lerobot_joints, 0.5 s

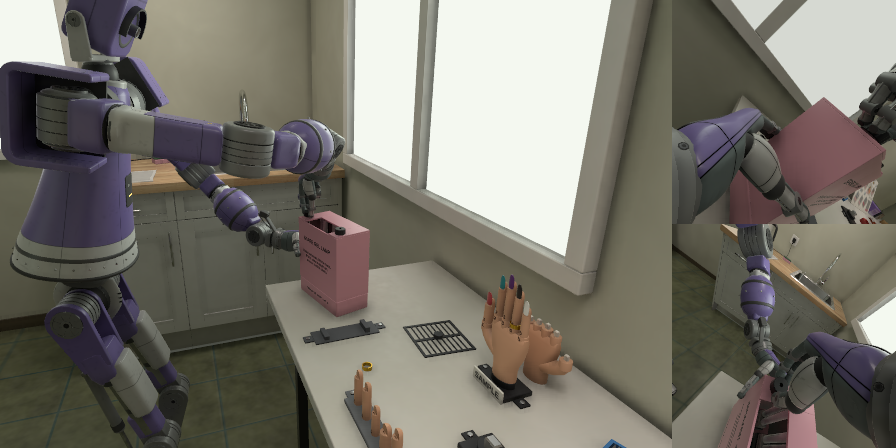R joints 91 13 -89 70 110 -60 -53, 468 89 238, 0 -1 -100, -19 98 -1, 18, tips 16 28 124, 24 61 125, 7 60 125, -10 43 56. L joints 38 41 -72 74 56 32 82, 493 108 113, 32 -94 -9, -95 -32 0, 96, tips 15 15 122, 21 -104 125, 4 -98 126, -13 -98 123. Torso joints 525. Base. Camera 348 -1075 607, 16 93 -33, 99 -16 0
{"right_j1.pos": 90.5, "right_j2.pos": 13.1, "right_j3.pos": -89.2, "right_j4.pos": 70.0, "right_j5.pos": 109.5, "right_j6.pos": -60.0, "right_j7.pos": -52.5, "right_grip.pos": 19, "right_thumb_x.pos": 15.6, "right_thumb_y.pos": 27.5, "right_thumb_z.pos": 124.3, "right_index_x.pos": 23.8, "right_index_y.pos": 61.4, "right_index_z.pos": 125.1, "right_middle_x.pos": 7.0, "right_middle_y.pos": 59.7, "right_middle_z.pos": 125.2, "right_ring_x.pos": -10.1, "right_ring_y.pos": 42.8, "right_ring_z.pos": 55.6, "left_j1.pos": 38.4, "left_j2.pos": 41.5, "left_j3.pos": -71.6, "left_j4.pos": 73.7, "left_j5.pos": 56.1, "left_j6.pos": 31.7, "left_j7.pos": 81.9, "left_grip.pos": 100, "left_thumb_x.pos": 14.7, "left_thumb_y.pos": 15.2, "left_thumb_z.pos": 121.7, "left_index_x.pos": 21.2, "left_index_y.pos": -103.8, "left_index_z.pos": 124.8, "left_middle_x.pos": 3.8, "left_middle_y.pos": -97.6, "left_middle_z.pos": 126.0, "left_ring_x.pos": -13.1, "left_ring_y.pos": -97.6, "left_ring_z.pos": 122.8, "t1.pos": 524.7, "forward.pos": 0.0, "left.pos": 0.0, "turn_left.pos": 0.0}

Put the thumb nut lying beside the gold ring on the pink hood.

{"right_j1.pos": 98.3, "right_j2.pos": 19.3, "right_j3.pos": -102.0, "right_j4.pos": 93.3, "right_j5.pos": 70.6, "right_j6.pos": -43.2, "right_j7.pos": 26.6, "right_grip.pos": 4, "right_thumb_x.pos": 16.3, "right_thumb_y.pos": 41.2, "right_thumb_z.pos": 120.4, "right_index_x.pos": 22.5, "right_index_y.pos": 55.1, "right_index_z.pos": 123.2, "right_middle_x.pos": 6.3, "right_middle_y.pos": 51.1, "right_middle_z.pos": 121.5, "right_ring_x.pos": -10.0, "right_ring_y.pos": 41.9, "right_ring_z.pos": 56.2, "left_j1.pos": 38.3, "left_j2.pos": 41.6, "left_j3.pos": -71.4, "left_j4.pos": 74.0, "left_j5.pos": 56.2, "left_j6.pos": 31.6, "left_j7.pos": 81.7, "left_grip.pos": 89, "left_thumb_x.pos": 14.7, "left_thumb_y.pos": -6.7, "left_thumb_z.pos": 125.7, "left_index_x.pos": 20.6, "left_index_y.pos": -90.1, "left_index_z.pos": 128.1, "left_middle_x.pos": 4.1, "left_middle_y.pos": -89.5, "left_middle_z.pos": 125.8, "left_ring_x.pos": -13.1, "left_ring_y.pos": -95.6, "left_ring_z.pos": 122.8, "t1.pos": 524.4, "forward.pos": 0.0, "left.pos": 0.1, "turn_left.pos": 0.0}
